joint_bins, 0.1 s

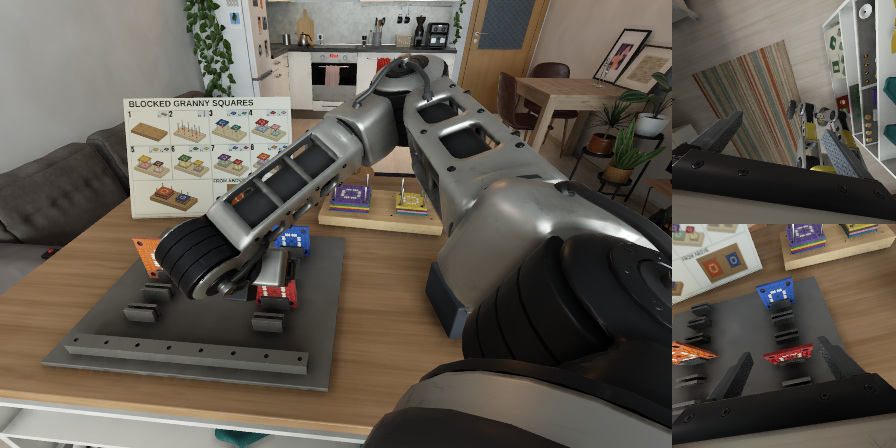R joints 107 49 -121 129 -123 103 -41, 406 -306 107, 36 -61 -71, -87 -50 0, 90. L joints 115 83 -85 127 -68 112 -132, 290 330 241, 0 0 -100, 0 -100 0, 110. Torso joints 406. Base. Head -53 34. Camera 93 -71 448, 49 -66 -56, -80 -60 0

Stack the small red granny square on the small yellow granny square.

125 127 127 127 126 127 130 209 128 128 128 128 128 128 128 255 128 128 128 128 128 128
